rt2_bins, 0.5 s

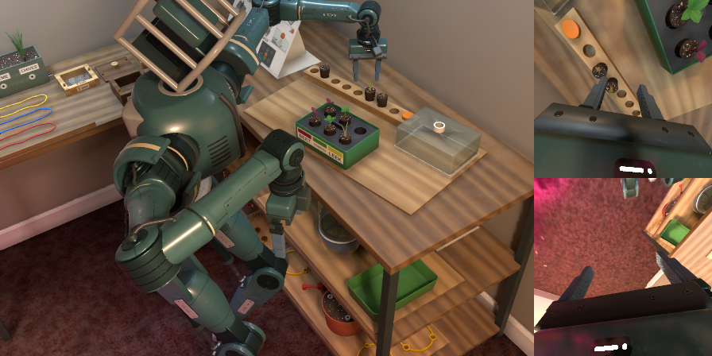R 344 -234 301, 0 0 -100, 0 100 0, 110. L 351 567 154, 0 -1 -100, -97 -26 0, 53. Base. Camera 617 -1012 1191, -27 69 -67, 95 31 -7

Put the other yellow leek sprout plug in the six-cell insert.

0 128 128 128 128 128 128 0 130 165 118 128 128 128 133 128 128 128
